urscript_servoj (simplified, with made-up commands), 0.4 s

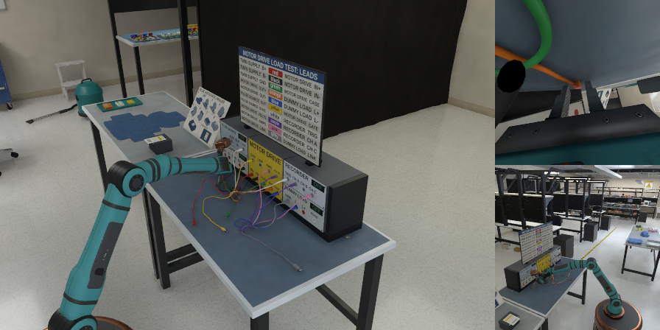R joints -12 30 82 61 39 -82, 1013 330 18, 47 67 -57, -82 58 0, 29. Camera -125 -1305 1070, 56 69 -46, 77 -64 -2
servoj([-0.2109, 0.5220, 1.4273, 1.0646, 0.6861, -1.4336])
rq_move(188)

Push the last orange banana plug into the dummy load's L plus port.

servoj([-0.2111, 0.5236, 1.4260, 1.0605, 0.6870, -1.4308])
rq_move(255)
